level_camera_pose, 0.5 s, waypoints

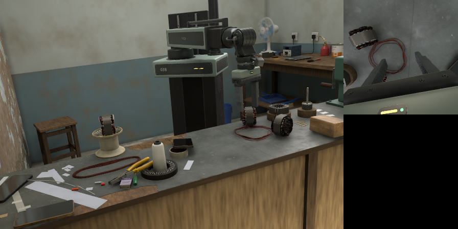R 265 321 1150, 2 100 -2, -80 0 -60, 75. Camera 454, -2 28 96, 100 9 0
R566580538502600498420500440075

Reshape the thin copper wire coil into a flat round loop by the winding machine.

R545573514514588454406497466075
